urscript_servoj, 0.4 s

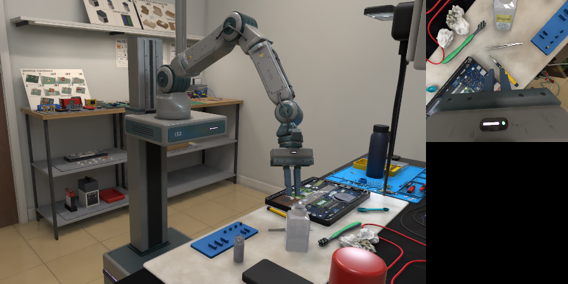R joints -4 57 -10 86 -22 20 -118, 711 -95 78, 32 -28 -91, -68 -73 -1, 12. Torso joints 554. Base. Camera 1150 -847 409, -69 69 -23, 70 71 2
servoj([-0.0612, 0.9924, -0.1778, 1.4968, -0.3876, 0.3496, -2.0575])
rq_move(228)
set_torso([0.554])
set_base([0.000, 0.000, 0.0000])

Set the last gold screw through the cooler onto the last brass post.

servoj([-0.0421, 1.0134, -0.2638, 1.4780, -0.3081, 0.4135, -1.8904])
set_base([0.000, 0.000, 0.0002])
